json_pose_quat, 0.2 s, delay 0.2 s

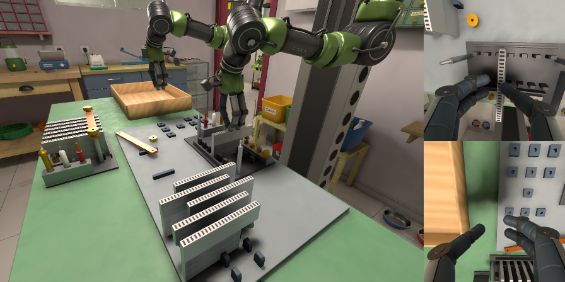R 556 -313 169, 0 0 -100, -12 99 0, 28, tips 0 -23 145, 12 22 146, -12 23 147. L 479 75 126, 1 18 -98, -6 -98 -18, 16, tips 0 17 145, 12 -16 146, -12 -16 146. Base. Camera 804 479 348, -48 -74 -47, -85 53 2
{"right": {"position": [0.556, -0.313, 0.169], "rotation": [0.002, 0.059, -0.998, 0.000], "gripper": 0.028, "thumb": [0.000, -0.023, 0.145], "index": [0.012, 0.022, 0.146], "middle": [-0.012, 0.023, 0.147]}, "left": {"position": [0.479, 0.075, 0.126], "rotation": [0.091, -0.995, 0.032, -0.002], "gripper": 0.016, "thumb": [0.000, 0.017, 0.145], "index": [0.012, -0.016, 0.146], "middle": [-0.012, -0.016, 0.146]}, "base": [0.000, 0.000, 0.000]}

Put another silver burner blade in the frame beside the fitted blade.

{"right": {"thumb": [0.000, -0.022, 0.146]}, "left": {"position": [0.526, 0.132, 0.137], "rotation": [0.103, -0.941, 0.316, -0.064], "gripper": 0.015, "thumb": [0.000, 0.016, 0.145]}}
